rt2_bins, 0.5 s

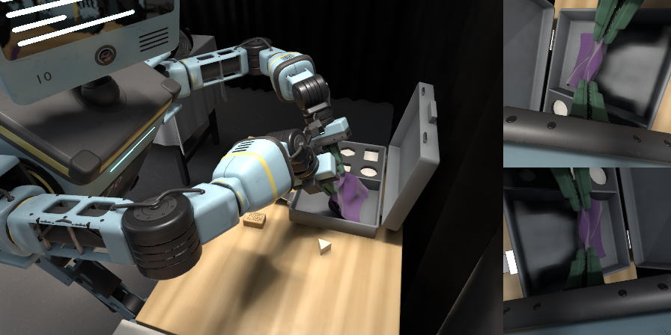R 602 135 87, 43 40 -81, 88 2 48, 4. L 608 215 88, 45 -30 -84, -88 0 -47, 3. Base. Camera 661 -493 667, -30 72 -63, 94 33 -7

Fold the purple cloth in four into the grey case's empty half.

0 97 128 89 129 142 128 243 97 128 88 128 144 129 243 128 128 128
